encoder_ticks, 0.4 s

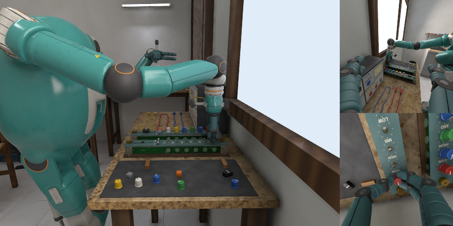R joints 67 30 -42 67 -121 97 138, 563 -152 59, 2 2 -100, 17 99 2, 4, tips 0 -11 145, 12 8 145, -12 11 146. L joints 19 38 37 111 -60 91 -128, 368 293 338, 29 -96 -7, -96 -29 5, 126, tips 0 75 145, 12 -74 147, -12 -74 147. Torso joints 485. Base. Camera 425 -809 314, -1 97 -25, 100 1 -2
2805,2390,1569,2809,666,3153,3619,4,0,-11,145,12,8,145,-12,11,146,2264,2482,2468,3309,1367,3087,591,126,0,75,145,12,-74,147,-12,-74,147,485,0,0,2048

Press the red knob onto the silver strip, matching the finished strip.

2806,2391,1569,2811,667,3157,3621,0,0,5,136,12,-3,140,-12,-3,140,2264,2482,2468,3309,1368,3087,591,126,0,75,145,12,-74,147,-12,-74,147,486,0,0,2048
